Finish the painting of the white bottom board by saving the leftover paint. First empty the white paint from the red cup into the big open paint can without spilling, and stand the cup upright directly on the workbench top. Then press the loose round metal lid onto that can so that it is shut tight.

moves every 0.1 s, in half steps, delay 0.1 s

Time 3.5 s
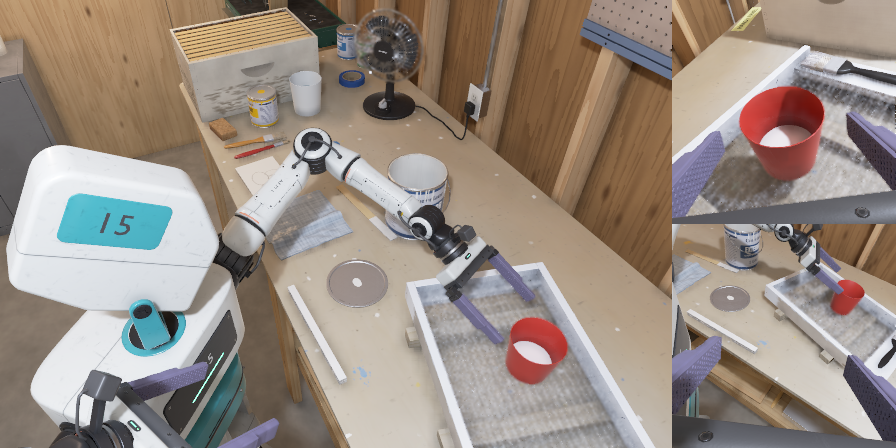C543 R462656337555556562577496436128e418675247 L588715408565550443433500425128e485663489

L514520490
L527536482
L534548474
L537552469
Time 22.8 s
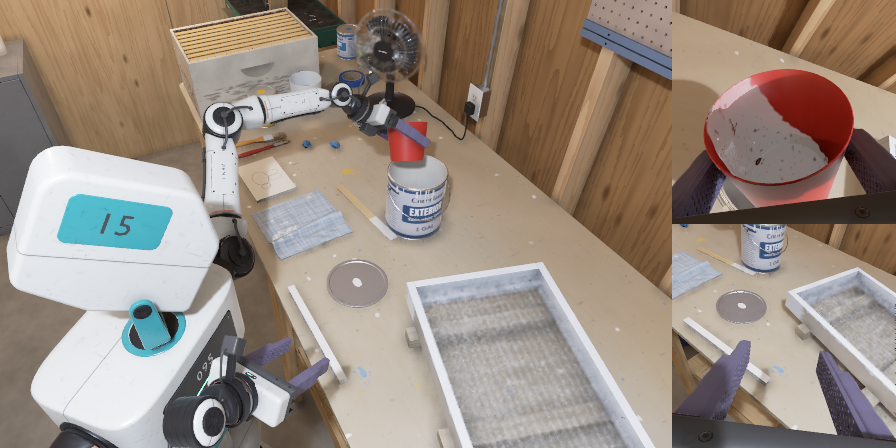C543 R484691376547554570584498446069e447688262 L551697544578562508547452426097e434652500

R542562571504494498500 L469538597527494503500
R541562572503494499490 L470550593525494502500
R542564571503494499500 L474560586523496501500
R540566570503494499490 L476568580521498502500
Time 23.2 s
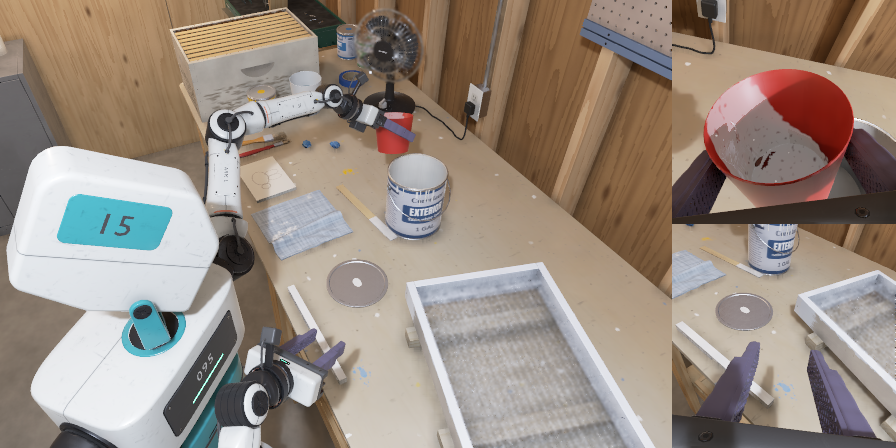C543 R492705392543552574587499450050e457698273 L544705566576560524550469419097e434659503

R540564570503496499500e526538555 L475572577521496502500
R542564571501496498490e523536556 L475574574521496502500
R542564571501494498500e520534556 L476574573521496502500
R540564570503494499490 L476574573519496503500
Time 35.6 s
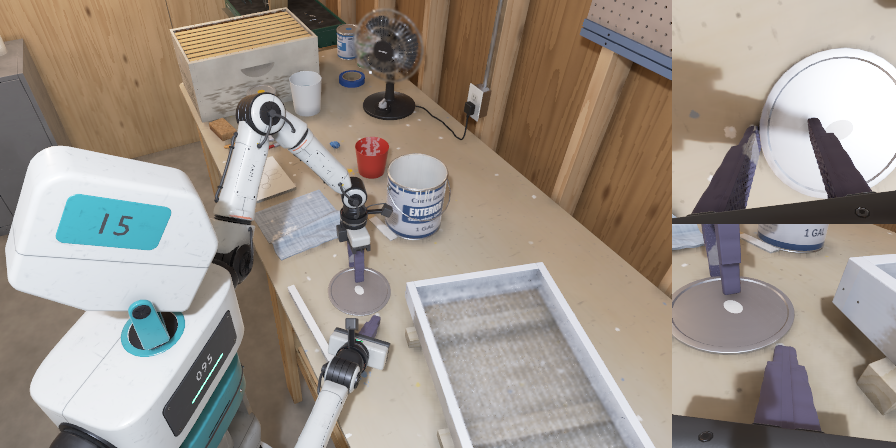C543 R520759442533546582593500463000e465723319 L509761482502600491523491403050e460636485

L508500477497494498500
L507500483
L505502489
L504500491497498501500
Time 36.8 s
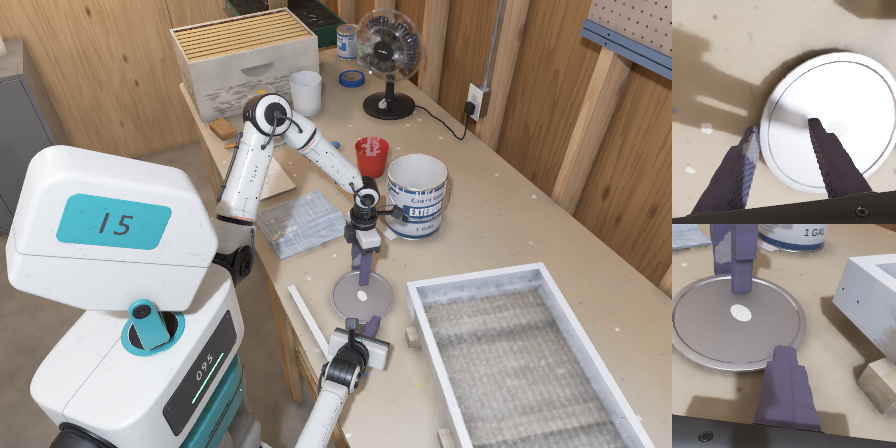C543 R520759442533546582593500463000e465723319 L511757476492599488529490405051e464636483

L504494491486498524500
L504494491487500523500
L501496491491506518500
L499496490492514512500
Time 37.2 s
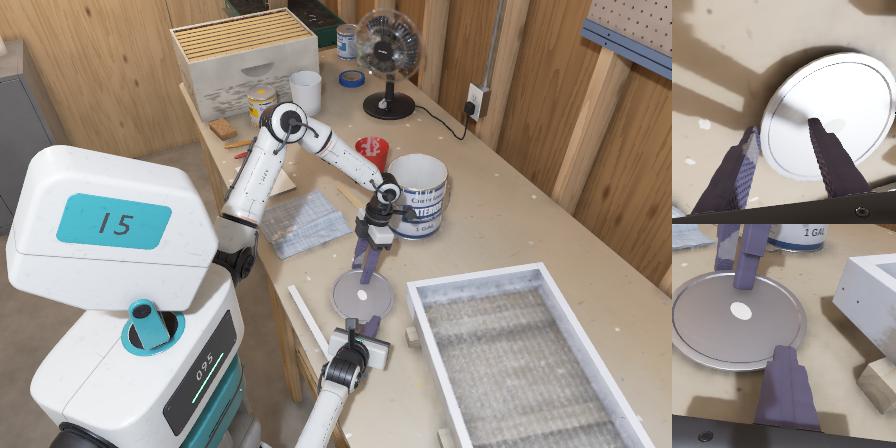C543 R520759442533546582593500463000e465723319 L511756476474595480532489406051e471643486

L498496489496520507500
L498494489496522502500
L500486488491518496500
L503476488487508491500
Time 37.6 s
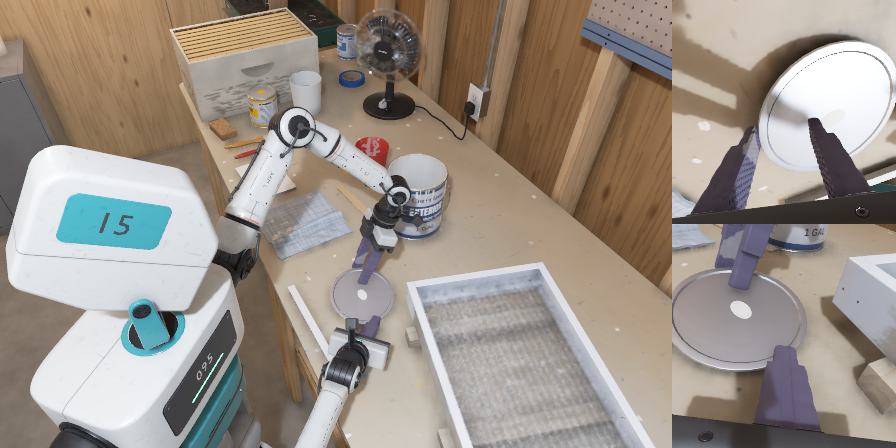C543 R520759442533546582593500463000e465723319 L510755476465592483519489402051e475646486

L503468485483500489500
L501464484480496487500
L500464481479494488500
L502464479481494490500
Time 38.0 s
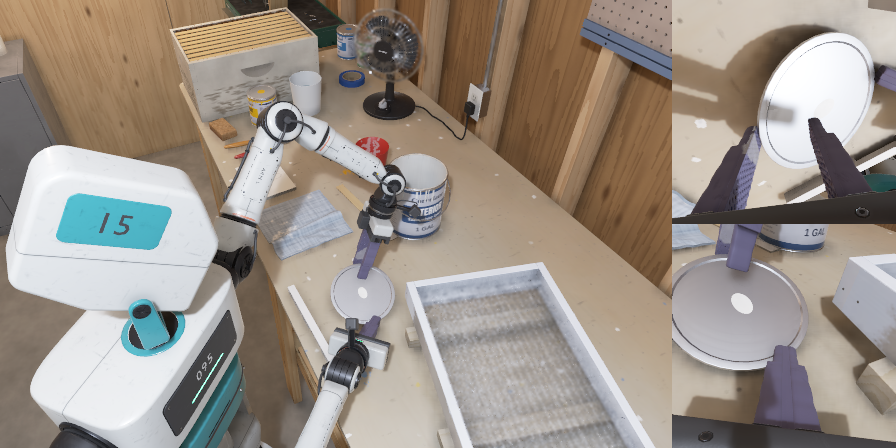C543 R520759442533546582593500463000e465723319 L510748474472593475515479404051e467644489

L504464483484494492500
L504464483484494492500
L504466479484492492500
L505468474484492495500
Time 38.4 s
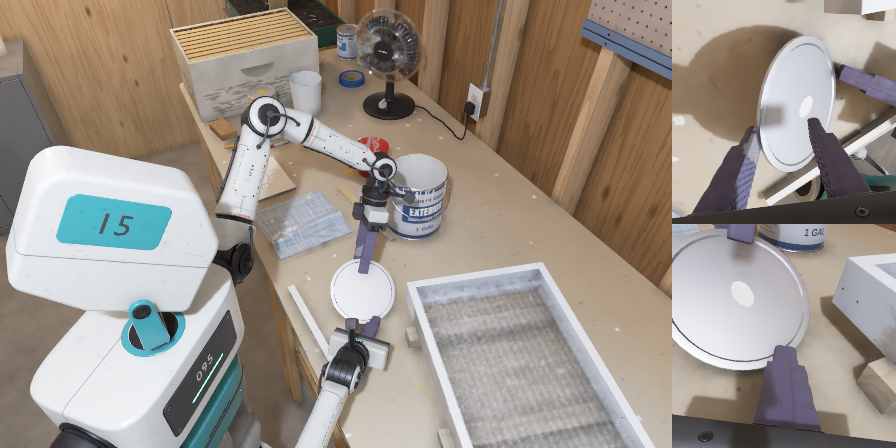C543 R520759442533546582593500463000e465723319 L511740470481590462518465408050e458643491

L505470470483494496500
L505474470482496495460
L505482477486498496460
L504488483489500498460
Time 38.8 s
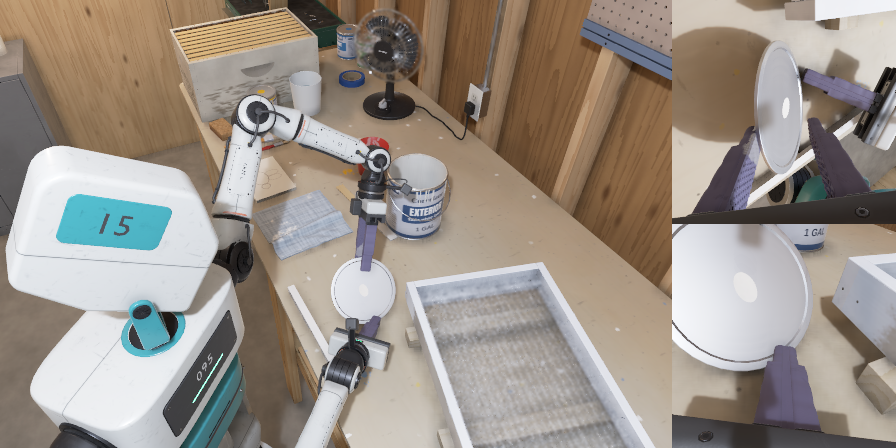C543 R520759442533546582593500463000e465723319 L512733464487585450520453414050e453643493

L502494489494500498460
L501500498498500499473
hold
hold
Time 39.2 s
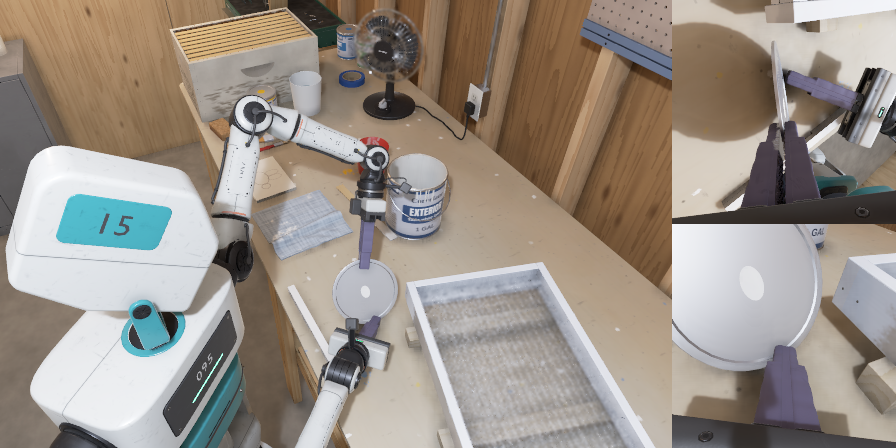C543 R520759442533546582593500463000e465723319 L512731461488583446520448417003e452644494

R499496497 L499492504
R497484486499500502528 L498476511
R489468462 L499452516500498500500
R478460435500500500540 L500434526498494496500
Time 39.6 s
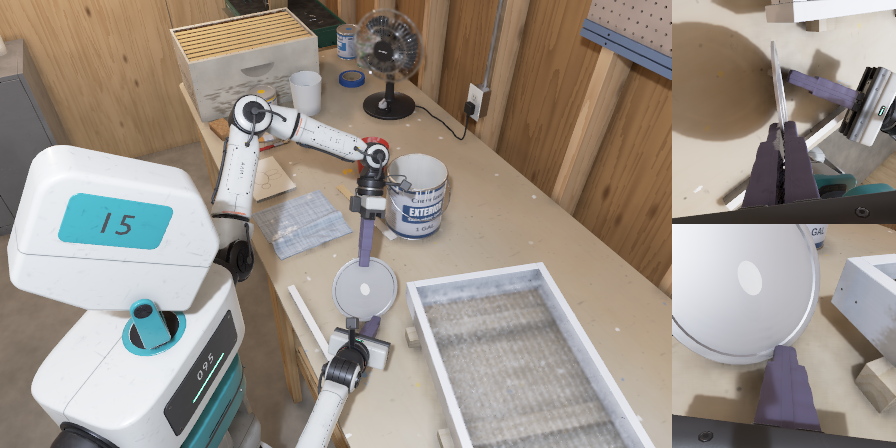C543 R520758441532547582593500463000e466722317 L512729462488583446520448417003e451643493

R468456421500500500540e493484412 L505436539491484489500
R464456416500498500540 L512446554485476483500
R465460419500498500540 L518456560483470479500
R469466427500500500540 L520462561484468477500
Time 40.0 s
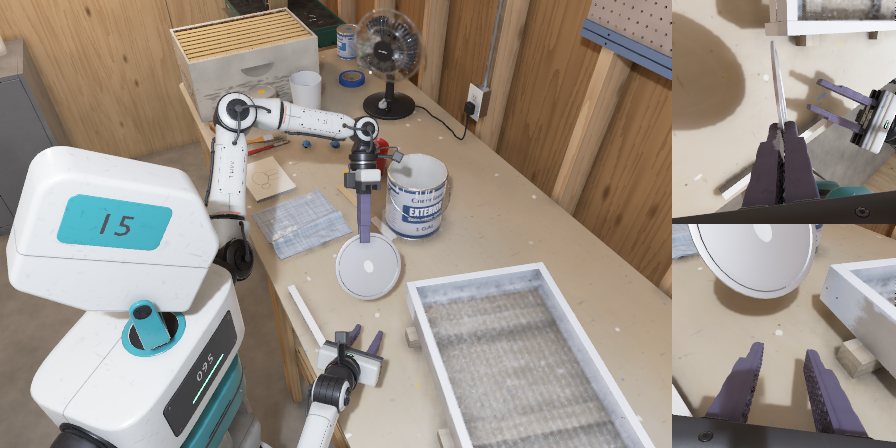C543 R513749424533547582593500463050e464720299 L513716471501580440524441423003e442642494

R476474446500500500529 L520462561482468476500
R485484468 L520462564482468476500
R494492487 L521466566482468476500e461520508
L521470566483468479500e466522509
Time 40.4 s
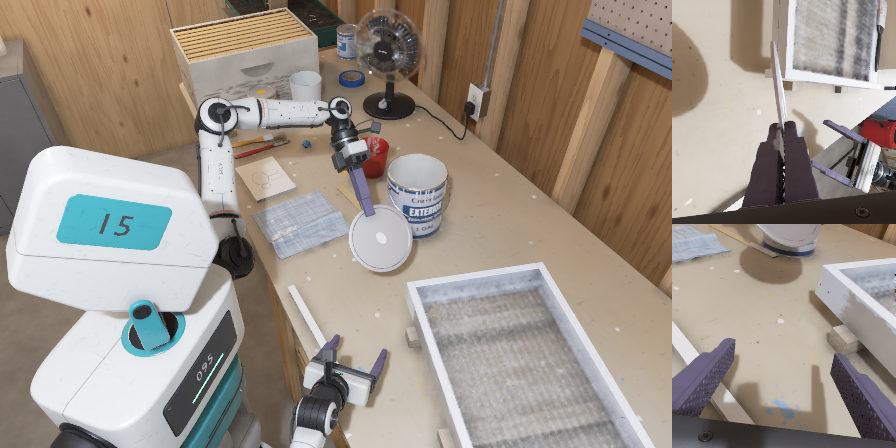C543 R508743412533547582593500463100e460718287 L518707484531568433530427439003e431647497

L519476565483468479500e463532512
L519482565482466476500e463536512
L520490568482466476500
L517496569482468476500
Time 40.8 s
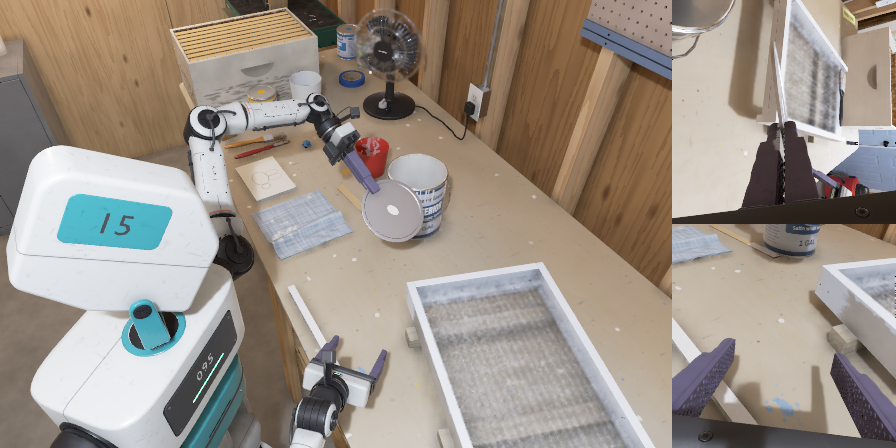C543 R508743412533547582593500463100e459717286 L522702499558551436529414458003e423653499

L517504569482468476500
L516508570482468476500
L516512570484468477500
L516514570484466477500
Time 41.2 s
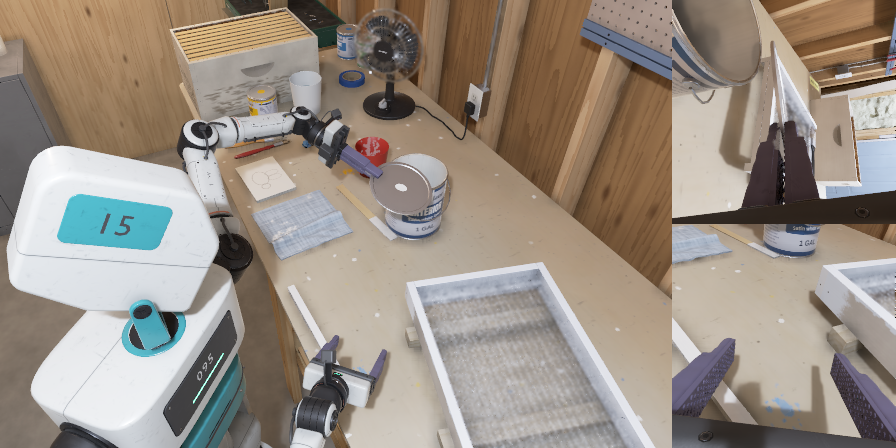C543 R508742412533547582593500463100e460717286 L526702515580529448520405477003e417665502

L515514572481466478500
L513514571483468479500
L513516561486472481500
L512518547488478485500
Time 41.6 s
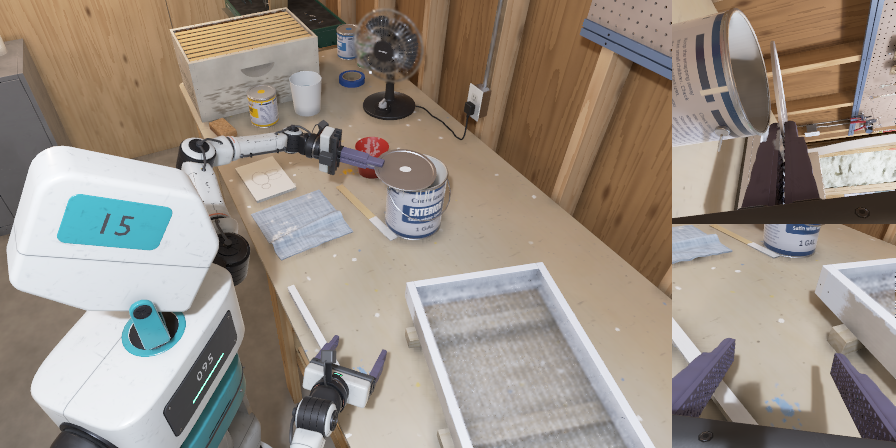C543 R508742412533547582593500463100e460717286 L530705530594509467507400494003e413679504

L512522525494488491500
L512522508
L507512500500498500500
hold
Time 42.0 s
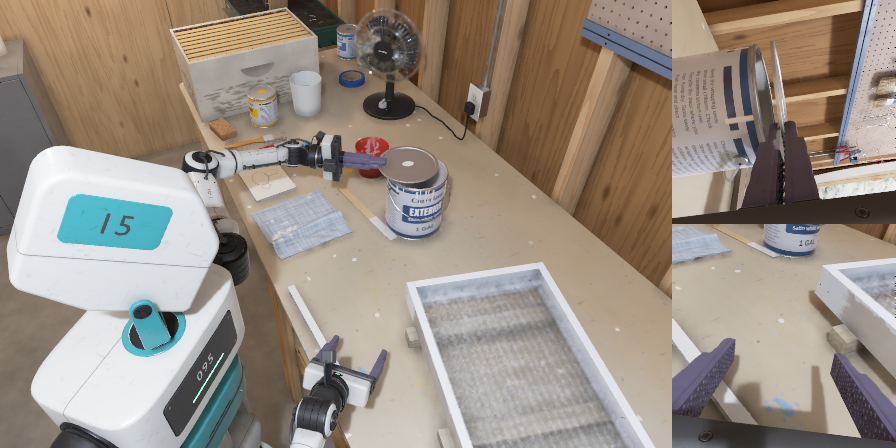C543 R508742412533547582593500463100e460717286 L532710537597500477500400500003e413687505

hold
hold
L500508500
L500514500
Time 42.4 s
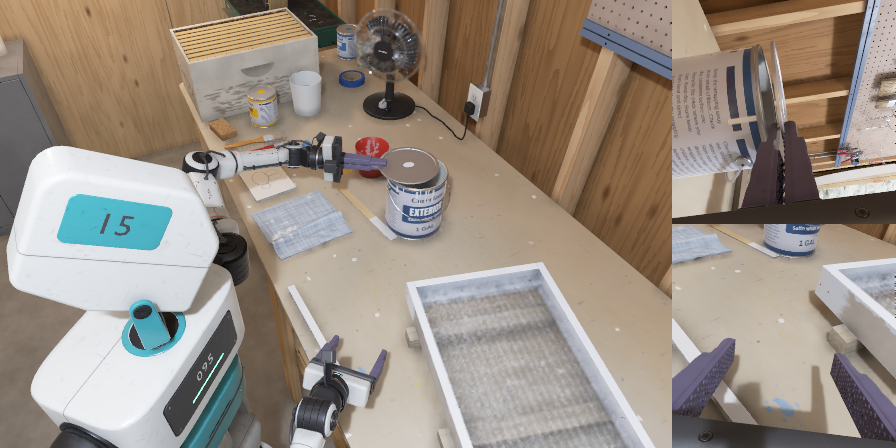C543 R508742412533547582593500463100e460717286 L533710537597500478500400500003e413687505

L500516500
L500514500500500500517
L500508500
hold
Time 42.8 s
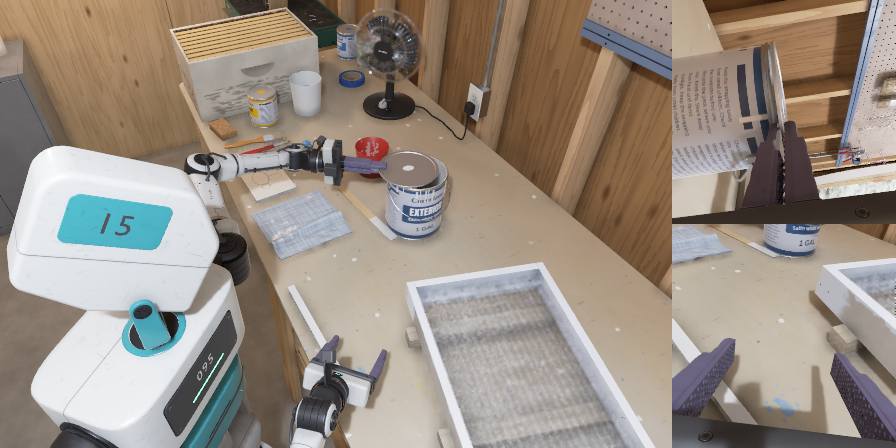C543 R508743412533547582593500463100e460717286 L532714537597500477500400500003e413689505

hold
hold
hold
L496500502
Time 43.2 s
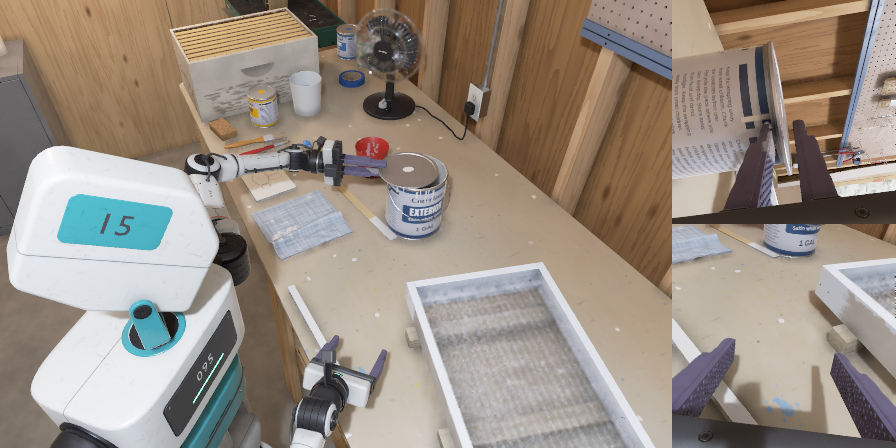C543 R508742412533547582593500463100e460717286 L533714537597500477500400500020e413689505

L485500509
L475500517501500498540
L470500521509500497540
L470500521525500495540
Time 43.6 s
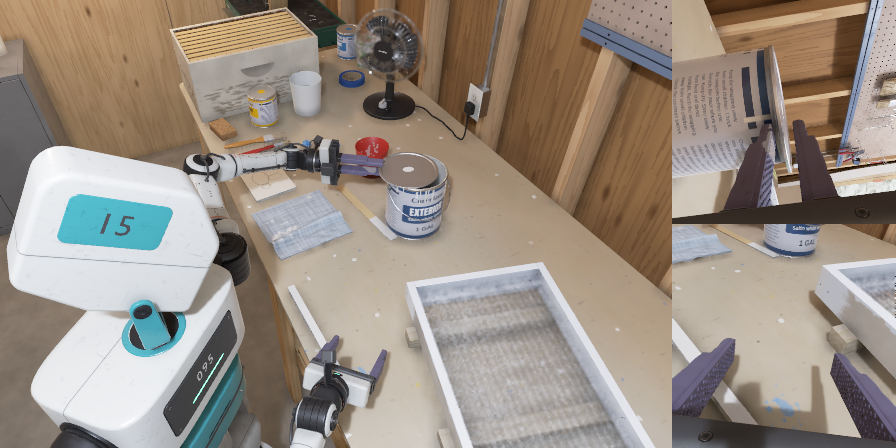C543 R508742412533547582593500463100e460717286 L529714539597500478500400499020e412689505

L480500513550500490540
L491498503576500483540
L497498501594500478540
L500498500604500477537
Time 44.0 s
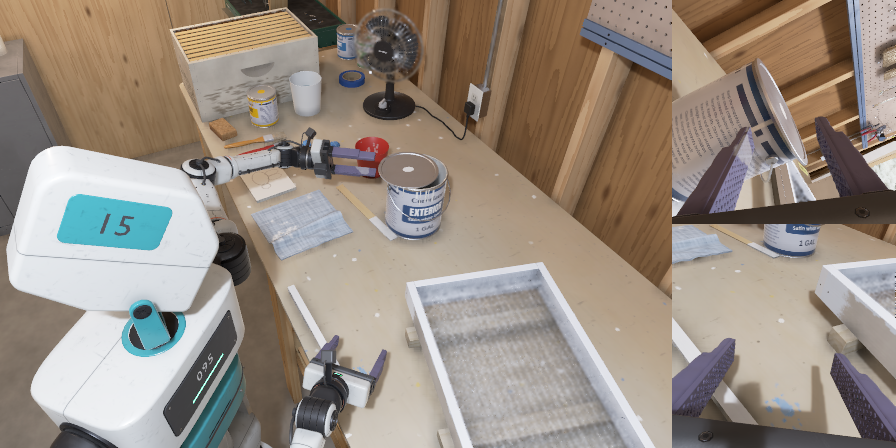C543 R508742412533547582593500463100e459717286 L525714542597500477491407463073e410693504

L504498501607500475500
L508500498605500476500
L518500495593500480500
L529498493573500484500
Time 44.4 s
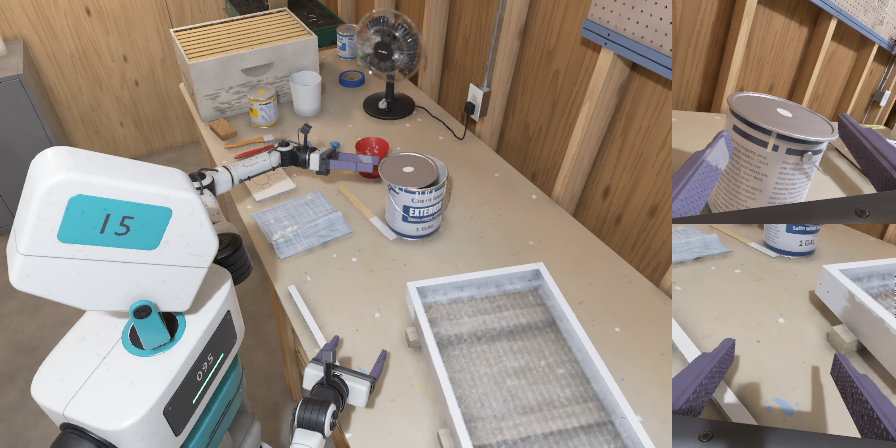C543 R508742412533547582593500463100e460717286 L526713542597500477479465409110e409702503

L534498491540500490500
L534500491514500497500
L530502494
L528500494
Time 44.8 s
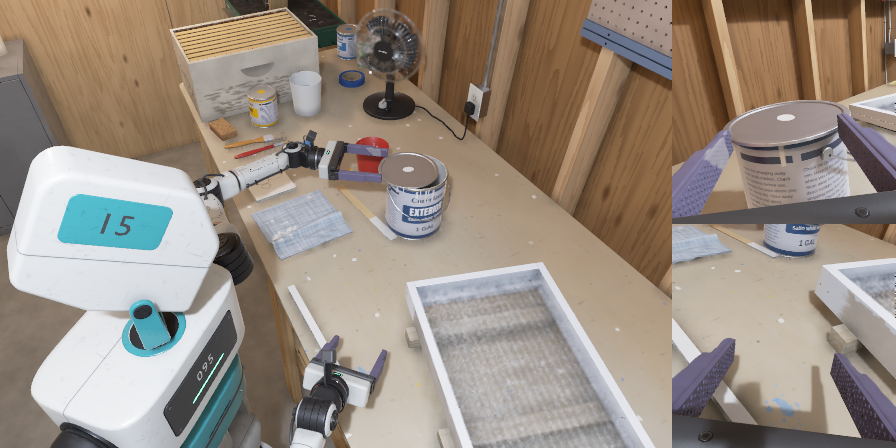C543 R508743412533547582593500463100e460717286 L533713540597500477477501403110e413706503

L522500495
L518500495
L512500496
L508500498
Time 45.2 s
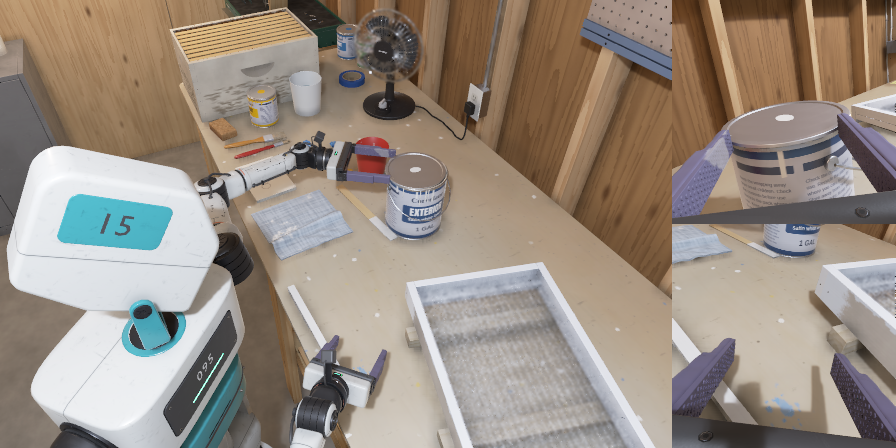C543 R508742412533547582593500463100e460717286 L538713539597500477477501403110e416706504

hold
hold
hold
L493496503
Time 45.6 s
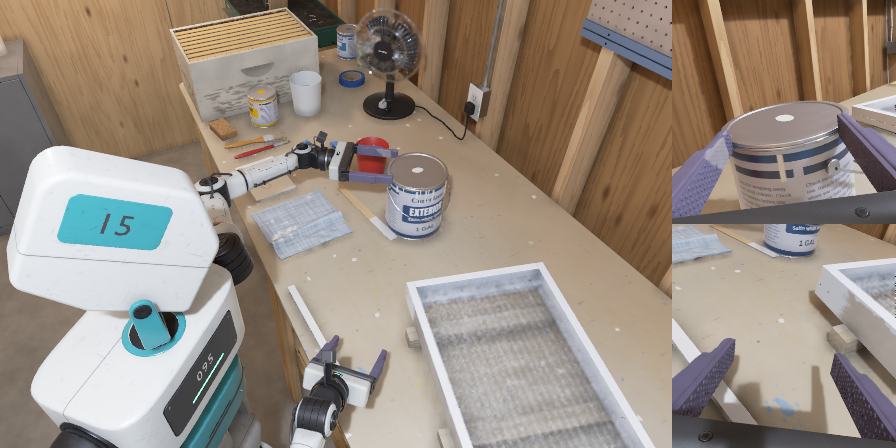C543 R508742412533547582593500463100e459717286 L539713538597500477477500403110e417706504

L488490504
L490480501
L498474499499500502491
L508474498499498509500
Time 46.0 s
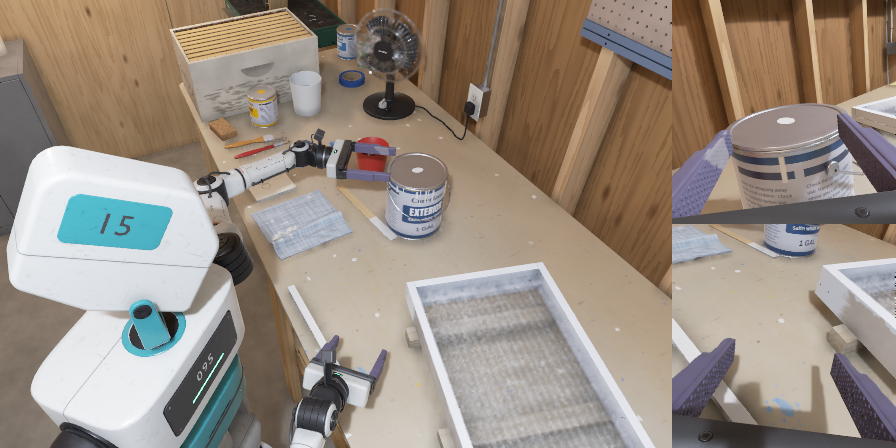C543 R508742412533547582593500463100e459717286 L537711539597500477477500403110e416705504

L517476497501494517473
L524486497503492528500
L529496495504490538469
L533502493504488541500
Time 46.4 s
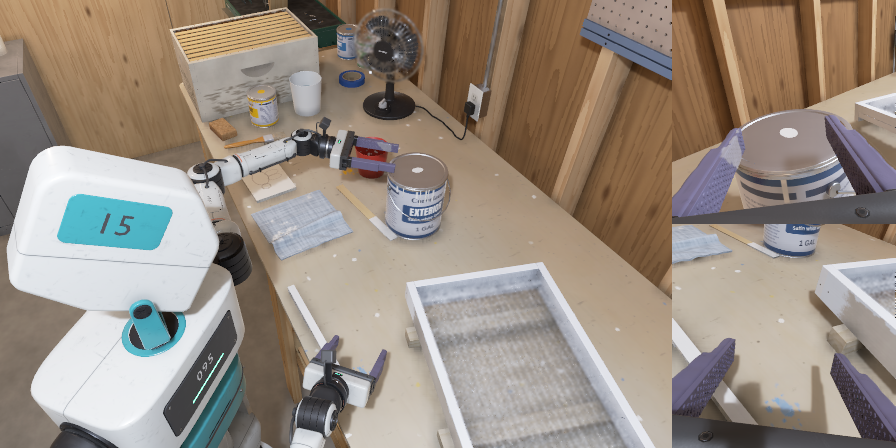C543 R508742412533547582593500463100e459717286 L540706539597513481481498402083e415693506

L532502492504488541482
L530502494504488541500
L530502494504488541482
L528502494503488543500
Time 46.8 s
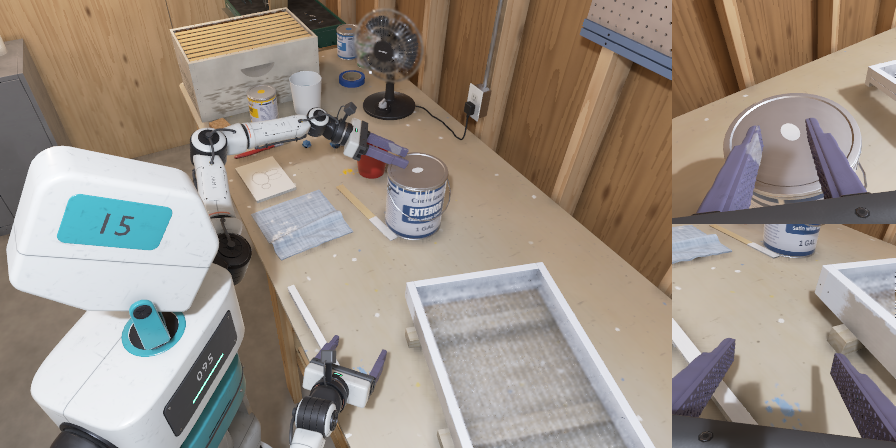C543 R508742412533547582593500463100e459717286 L547706537589544490491497400046e423668505

L526502493503488543483e587406466
L526502493502490540500e592424462
L525502495504490538490
L519508496503490531500
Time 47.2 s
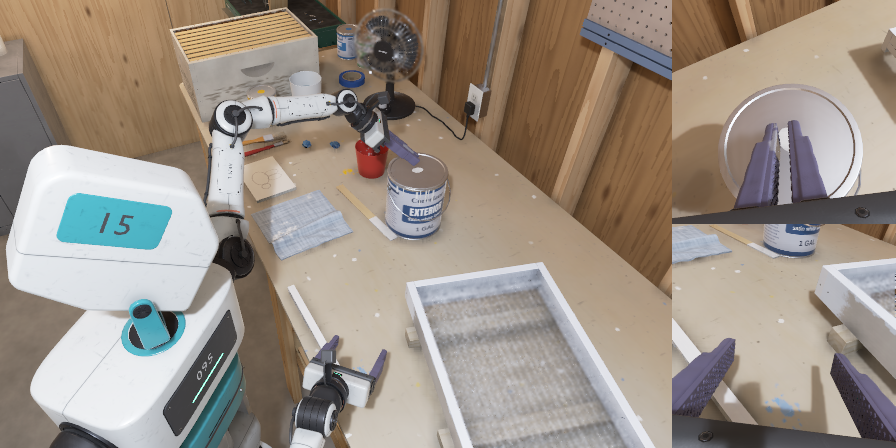C543 R508742412533547582593500463100e459717286 L553706536571570499500498400010e442648498

L512514496502492523500
L506522499
L502528501501500503500
L500528500
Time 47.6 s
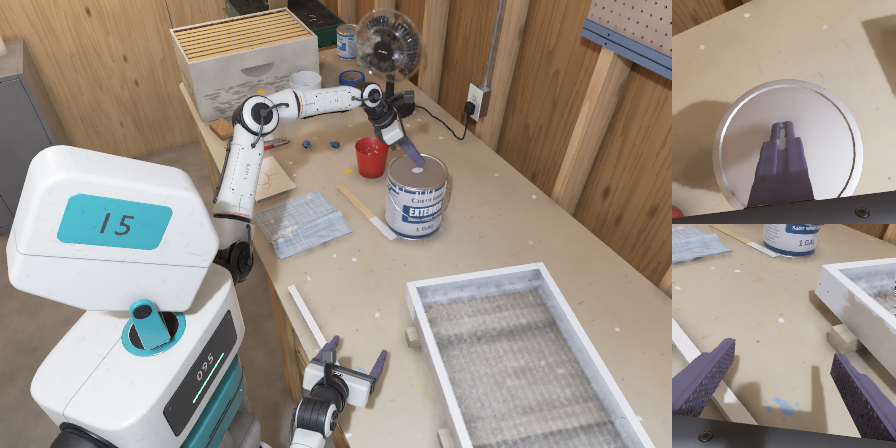C543 R508743412533547582593500463100e459717286 L556709535558582503506500400000e455643493

L500524500
L500530500
L500542500
L500552500
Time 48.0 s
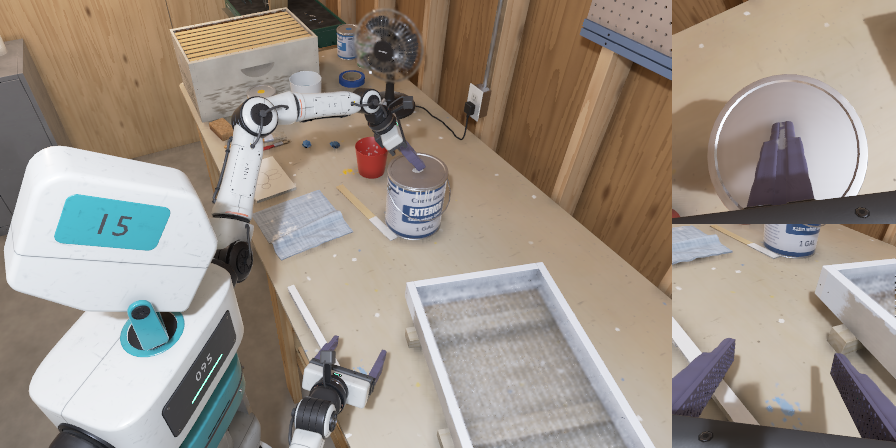C543 R508742412533546582593500463100e459717286 L556712535559581504506501400000e454645494

L499560502
L499562502
hold
hold
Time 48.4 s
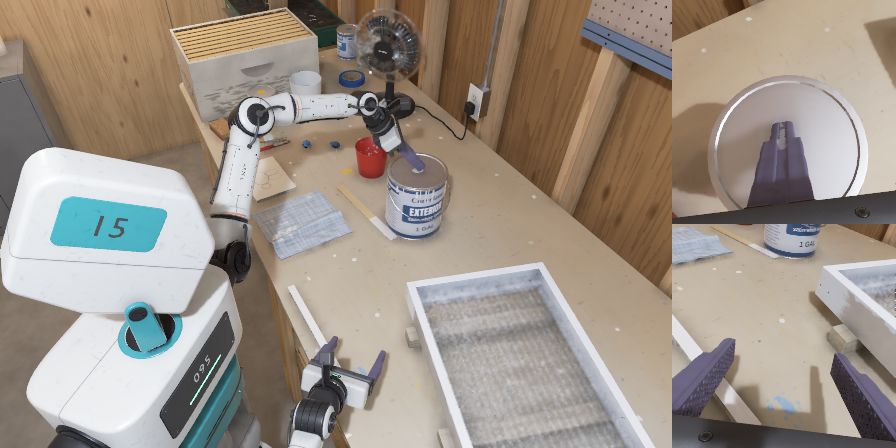C543 R507742411533546582593500463100e459717286 L556712535561579505506501400000e453645495

L499566502
L499570502
hold
hold
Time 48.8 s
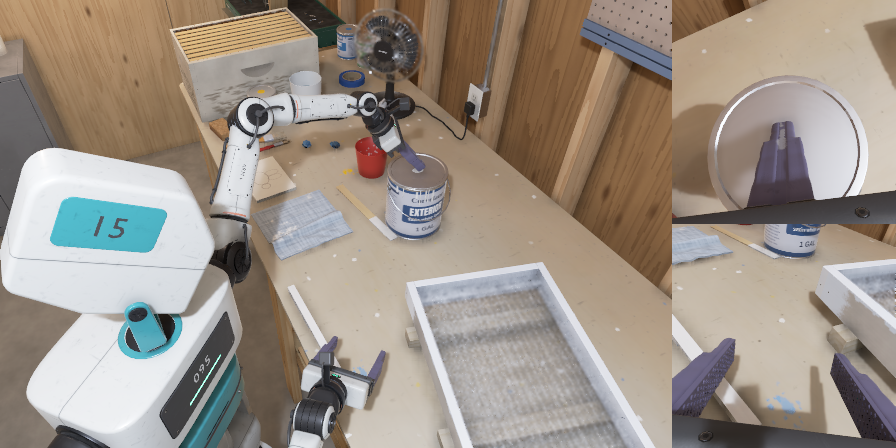C543 R507742411533546582593500463100e459717286 L556712535562578505506501400000e453645495

L499534502
L499502502
L497484501
L494468501501500503522
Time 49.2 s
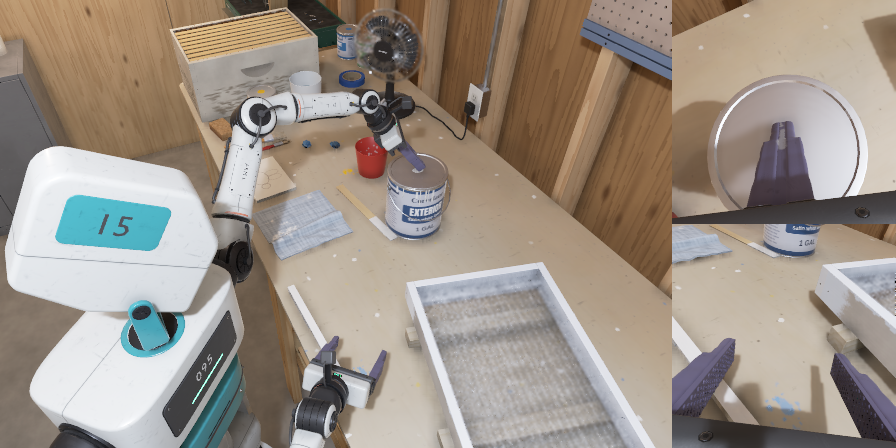C543 R508743412533547582593500463100e459717286 L556712535559581503506500400000e454645494

L484442499
L475424498500500500540
L458418499500500500540
L438424495499500502540
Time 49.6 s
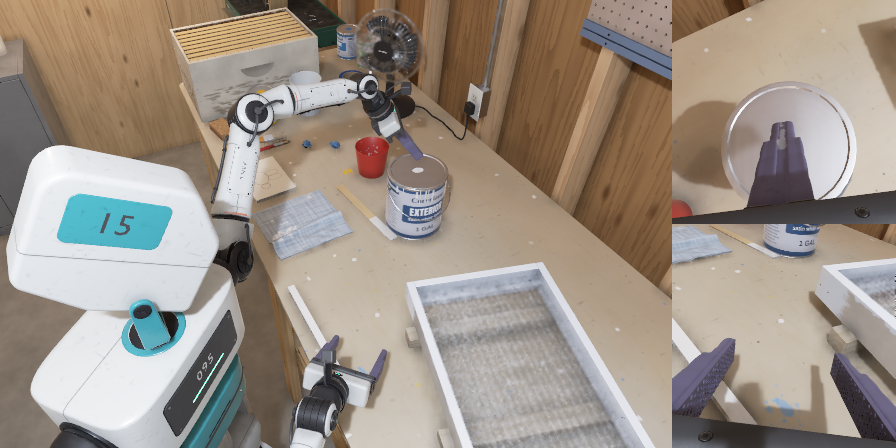C543 R508742412533547582593500463100e459717286 L553700535558582503506500400000e452641491

L418446494499500502540
L403470494500500500540e411488489
L403484494500500500539e401510502
L414488496499500502524e410526510
